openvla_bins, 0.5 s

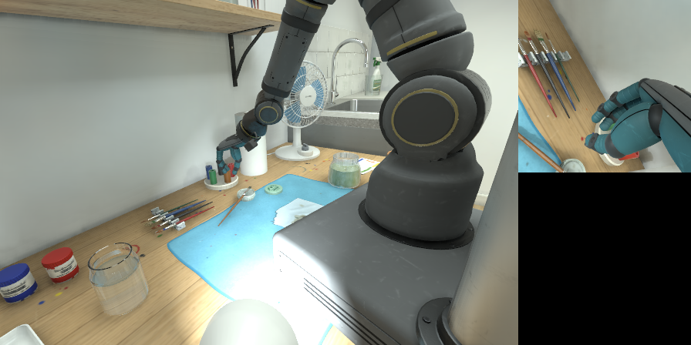R -80 -8 662, -1 84 54, -91 -23 34, 14, tips 13 26 105, 20 52 105, 5 53 105. Base. Camera 1128, -6 -92 -39

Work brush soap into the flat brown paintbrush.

138 149 132 135 117 143 43 128 128 128 128 128 128 128 128 128 128 128 128
